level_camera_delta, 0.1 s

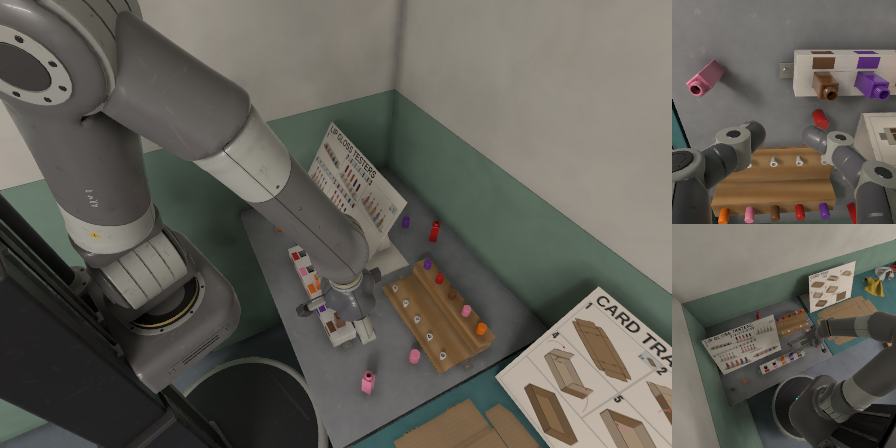R 20 683 385, 11 99 12, -39 -7 92, 32, tips 0 -29 176, 30 124 157, 0 27 178, -30 125 157. Base. Camera 831, -2 72 70, 100 3 0

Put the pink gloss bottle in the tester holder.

R503502468498543507501t500500500i500500500m500499500r500500500 B500500500
